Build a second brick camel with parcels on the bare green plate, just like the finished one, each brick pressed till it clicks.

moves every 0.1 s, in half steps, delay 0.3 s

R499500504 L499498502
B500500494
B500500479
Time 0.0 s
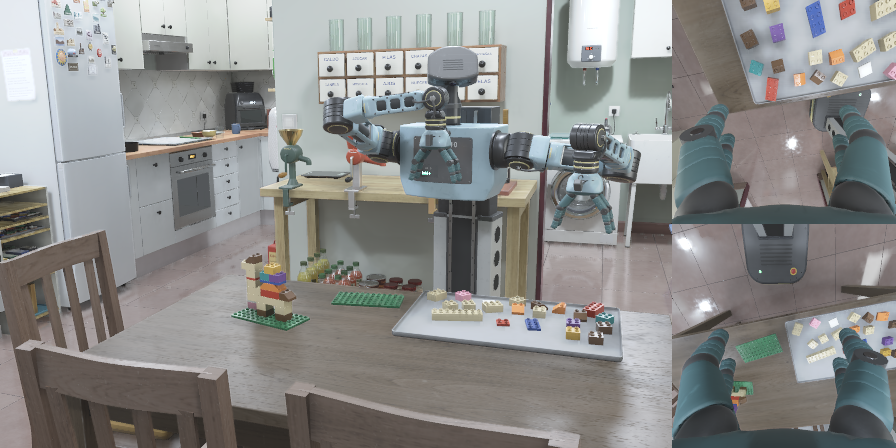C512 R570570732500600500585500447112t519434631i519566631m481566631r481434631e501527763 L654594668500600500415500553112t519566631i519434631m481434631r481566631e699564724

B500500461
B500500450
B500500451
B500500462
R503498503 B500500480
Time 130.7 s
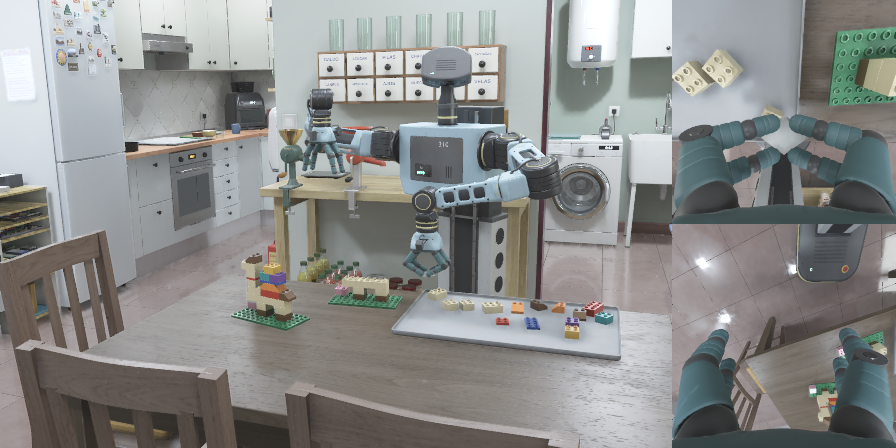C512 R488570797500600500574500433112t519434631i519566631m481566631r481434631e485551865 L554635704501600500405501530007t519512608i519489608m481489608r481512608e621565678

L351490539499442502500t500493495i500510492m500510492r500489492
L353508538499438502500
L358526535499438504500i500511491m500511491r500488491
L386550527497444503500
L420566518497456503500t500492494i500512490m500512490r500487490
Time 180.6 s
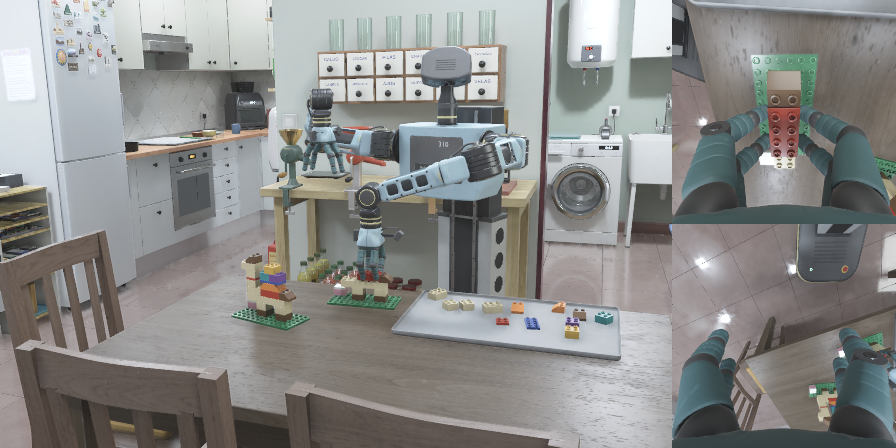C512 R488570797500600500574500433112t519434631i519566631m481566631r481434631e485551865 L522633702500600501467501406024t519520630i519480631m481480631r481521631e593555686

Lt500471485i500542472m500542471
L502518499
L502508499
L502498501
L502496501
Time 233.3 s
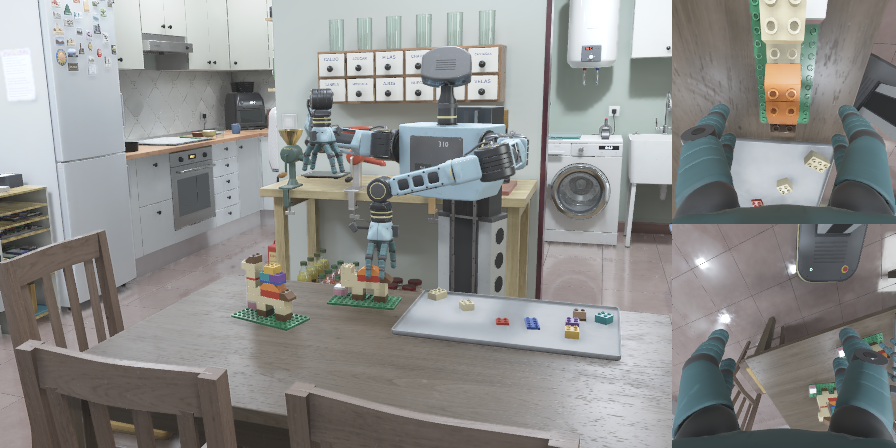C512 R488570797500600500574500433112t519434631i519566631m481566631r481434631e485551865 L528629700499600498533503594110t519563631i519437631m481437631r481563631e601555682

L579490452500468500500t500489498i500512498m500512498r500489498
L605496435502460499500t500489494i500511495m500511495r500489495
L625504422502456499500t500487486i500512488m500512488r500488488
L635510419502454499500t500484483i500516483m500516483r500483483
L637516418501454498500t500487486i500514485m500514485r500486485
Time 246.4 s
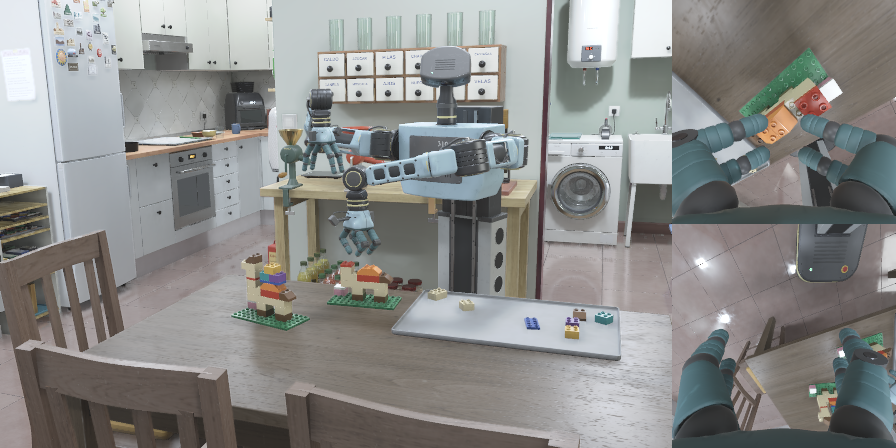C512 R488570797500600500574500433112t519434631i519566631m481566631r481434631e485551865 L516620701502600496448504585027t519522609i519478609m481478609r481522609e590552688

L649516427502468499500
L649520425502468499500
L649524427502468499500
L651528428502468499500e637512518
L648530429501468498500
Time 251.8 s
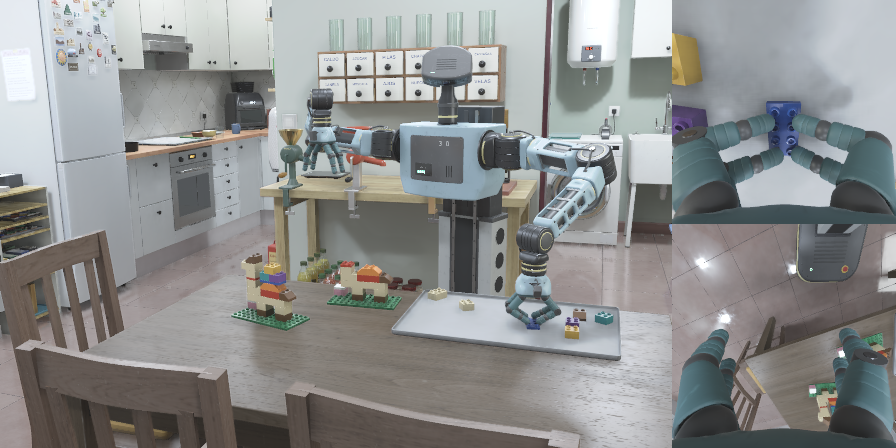C512 R488570797500600500574500433112t519434631i519566631m481566631r481434631e485550865 L618653648500600501401500517014t519515609i519484609m481493607r481515609e669559690

Lt500489491i500517487m500511489r500484487
Lt500486488i500521481m500516484r500480482
Lt500487489i500522481m500512488r500482484
L502498501t500488491m500509493r500483486
L504492501i500523479
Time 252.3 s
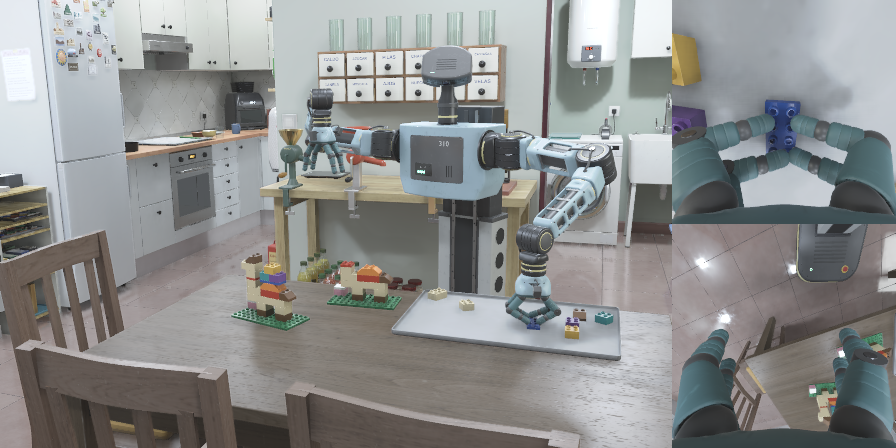C512 R488570797500600500574500433112t519434631i519566631m481566631r481434631e485550865 L618653648500600500401500517013t519512607i519483609m481501602r481511606e669559690

L499482502500498500500t500489492
L494472505500494500500
L477464514500486500500
L455460526500472500500t500491494i500524477m500509492
L425454542500462500500
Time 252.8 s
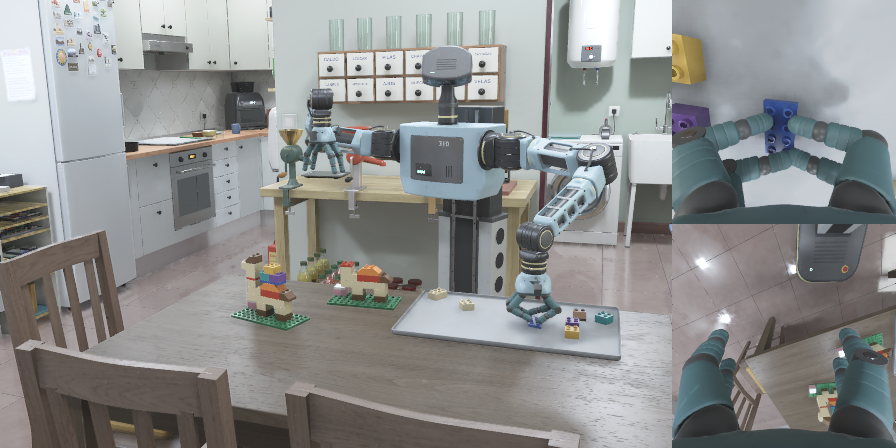C512 R488570797500600500574500433112t519434631i519566631m481566631r481434631e485550865 L618650648500600500401500516012t519511606i519483611m481501603r481510606e670559691

L398448555500452500500e466490473
L378446566500448500500i500524476r500484485e450486464
L370446572500448500500e436482456
L368450573500450500500e419482455
L368452573502450501500
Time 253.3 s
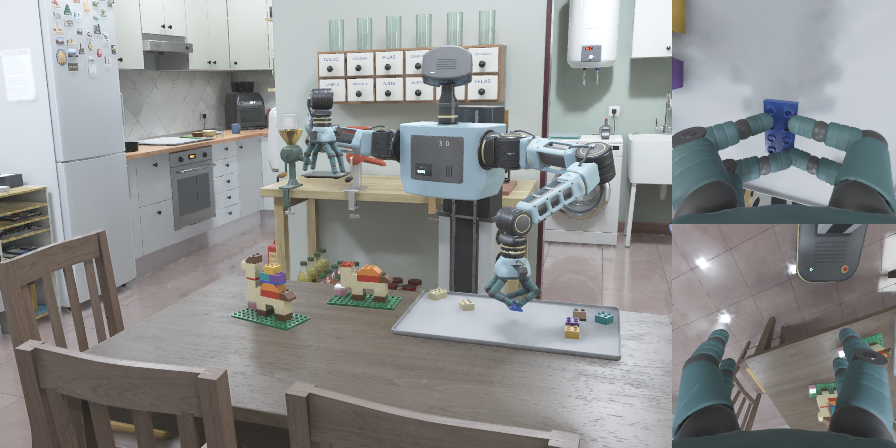C512 R488570797500600500574500433112t519434631i519566631m481566631r481434631e485550865 L601641657500600500401500488012t519511606i519483611m481501603r481510606e666557688

L366454573501450502500
L365458575501450502500t500491495i500524475
L365460575499450502500
L365460577500450500500e368480482
L365462577502450501500e362480493
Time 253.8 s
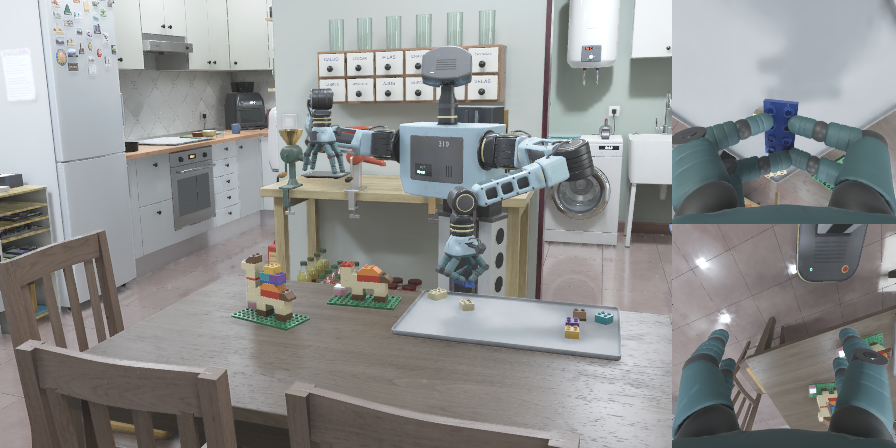C512 R488570797500600500574500433112t519434631i519566631m481566631r481434631e485551865 L573630673500600500412500453012t519511606i519483610m481501603r481510606e646554679

L363464576501450502500
L363468574501448502500i500524474
L363472576499446502500
L373480571499446502500
L392490562499448502500
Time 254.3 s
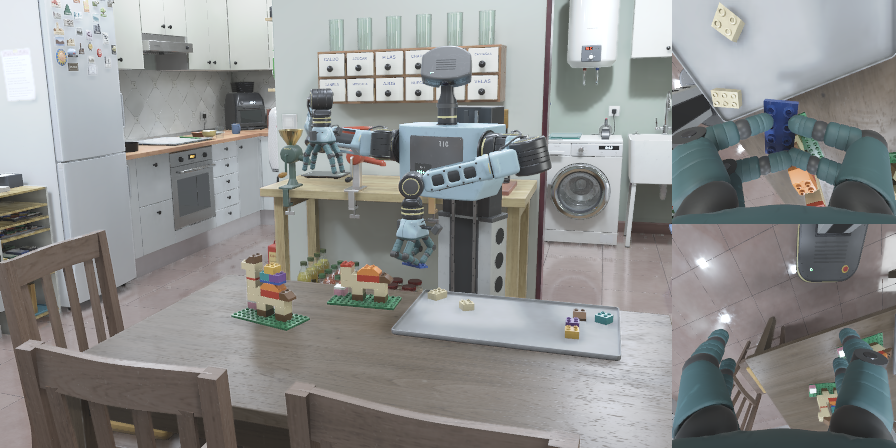C512 R488570797500600500574500433112t519434631i519566631m481566631r481434631e485551865 L543623689501600500435501424012t519511607i519483610m481501603r481510607e616550678

L422504544499458504500
L453520526499470504500
L478526510t500492495i500524472
L493526502
L500518500501498502500
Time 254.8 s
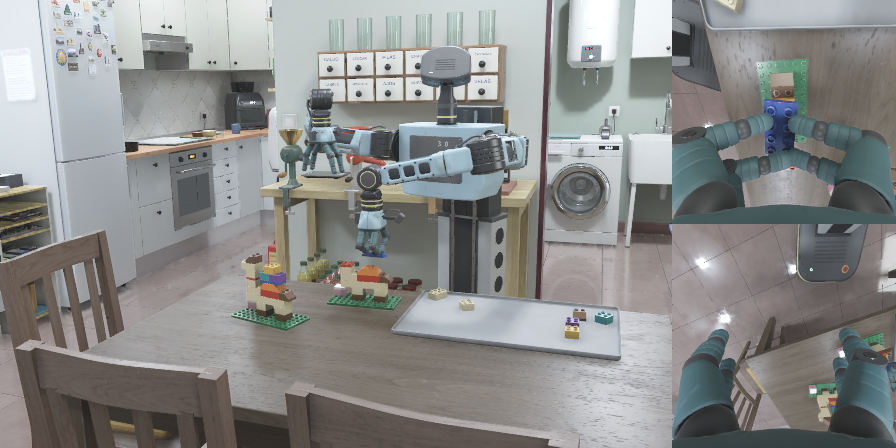C512 R488570797500600500574500433112t519434631i519566631m481566631r481434631e485551865 L521622702501600500464500407012t519511607i519483610m481501603r481510607e595551685

hold
hold
L502500501500500500500
hold
hold
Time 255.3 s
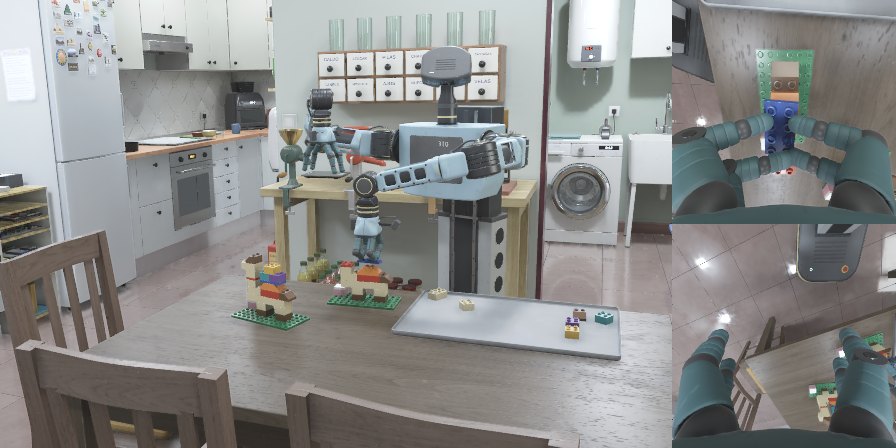C512 R488570797500600500574500433112t519434631i519566631m481566631r481434631e485551865 L520625702500600500467500405012t519511607i519483610m481501603r481510607e593553686

L502502494512496493500
L501506490523494486500t500492496i500523471
L500508492521494485500
L501508496
L502508501
L504508501
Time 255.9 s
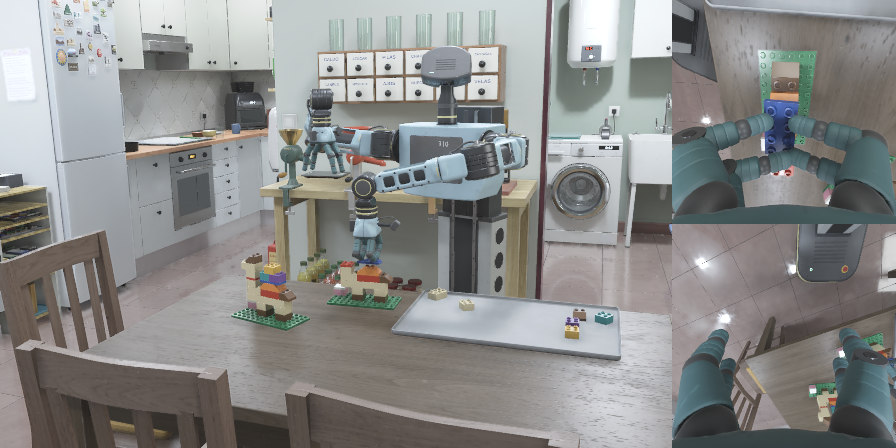C512 R488570797500600500574500433112t519434631i519566631m481566631r481434631e485551865 L520626701505600508470509405012t519512608i519483610m481501603r481511607e591556687

L504508501t500492495i500521477m500506494r500485487
L504510499
L504514499t500491494i500521477m500507494r500484486
L502514499t500489492i500522474m500509491r500483483
L504516499i500522475
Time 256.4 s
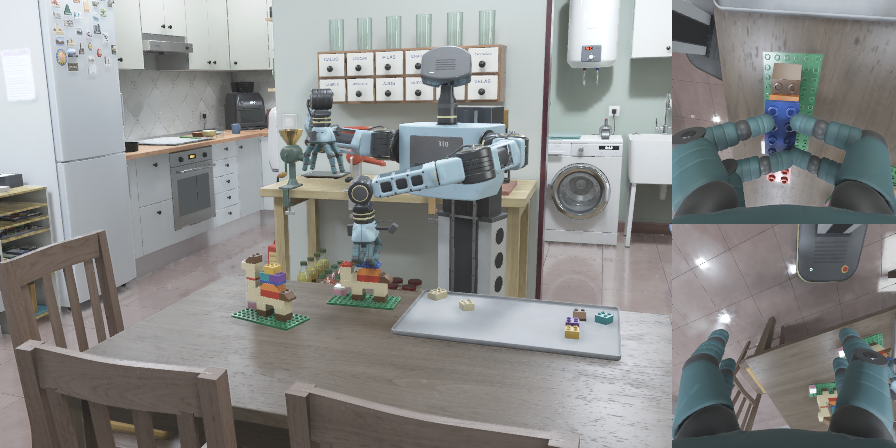C512 R488570797500600500574500433112t519434631i519566631m481566631r481434631e485551865 L520628701507599511471513405013t519513610i519484608m481501603r481511607e591557688

L504516499
Lm500509492r500483485
L504514501502500501500
L504506499t500491495
L504500499
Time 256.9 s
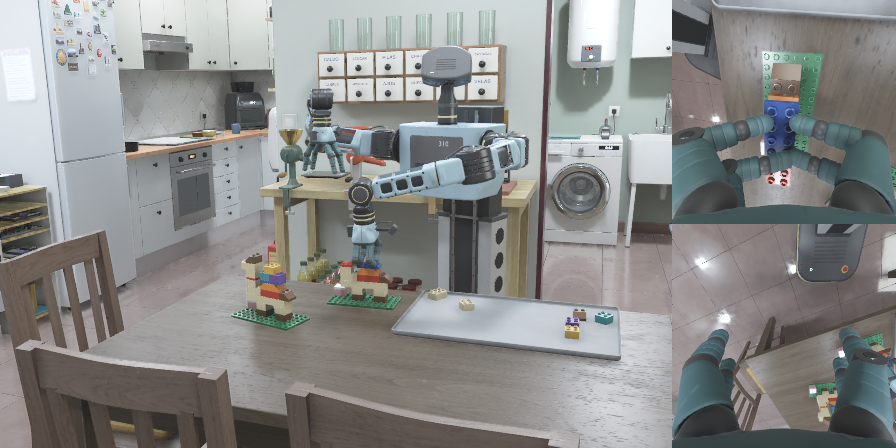C512 R488570798500600500574500433112t519434631i519566631m481566631r481434631e485550865 L520628701507599511471512405013t519512608i519483608m481501602r481511606e590557688

L504498499
hold
hold
hold
hold
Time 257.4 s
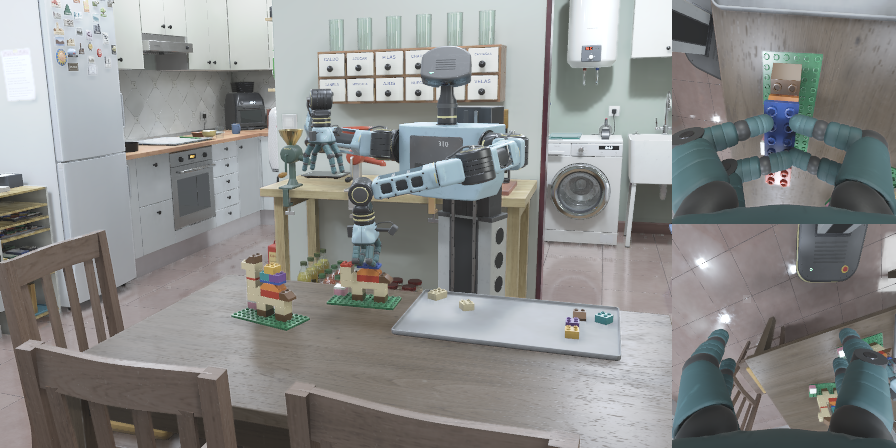C512 R488570797500600500574500433112t519434631i519566631m481566631r481434631e485551865 L520628701507599511471513405013t519512608i519483608m481501602r481511606e591557688

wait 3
L504500501
hold
hold
L504500499
hold
hold
L502502501494500500500
L502502501487500502500
L502504501482500503500
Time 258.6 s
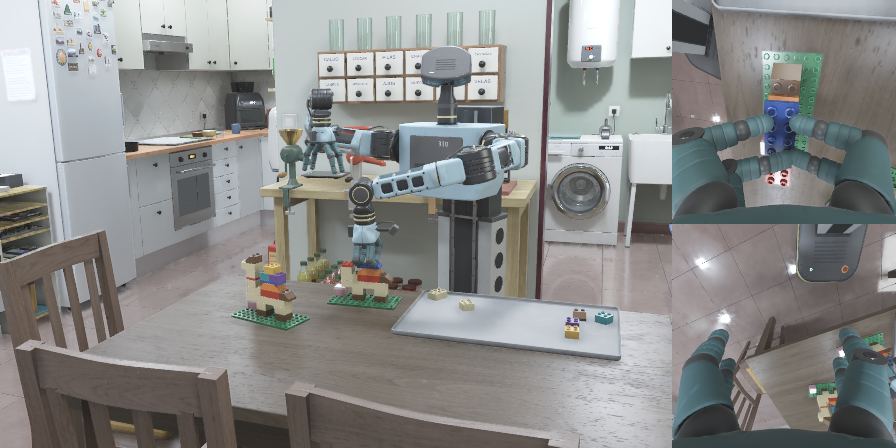C512 R488570797500600500574500433112t519434631i519566631m481566631r481434631e485551865 L520628701507599511471513405013t519512609i519483608m481501603r481511607e591557688

L502506501482500503500t500490493
L502510501487500502500
L502514501
L502514501498500499500
L502516499t500489492i500522477
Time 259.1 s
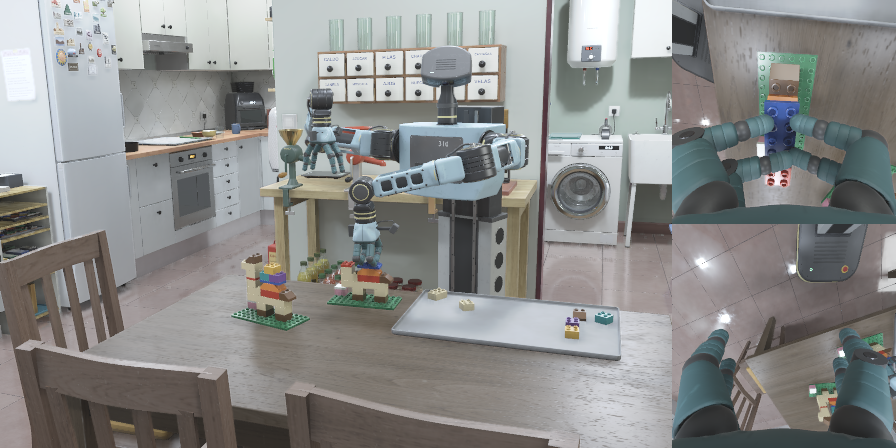C512 R488570797500600500574500433112t519434631i519566631m481566631r481434631e485551865 L520628701506600501471503404013t519513609i519484607m481501603r481511607e591555688

hold
L502514501
L502506501t500488489i500522483
L502500501
L502498501
